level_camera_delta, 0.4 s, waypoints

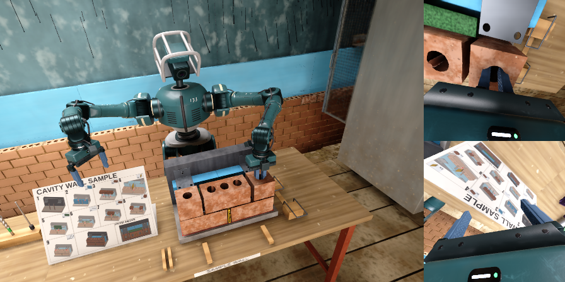R -490 512 680, 1 100 -1, -40 -1 -92, 110. L 154 630 732, 0 100 0, 96 0 27, 16. Base. Camera 1555, -4 51 86, 100 7 0

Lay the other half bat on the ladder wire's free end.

R500500501500500500500 L498504502500500500513 B500500500
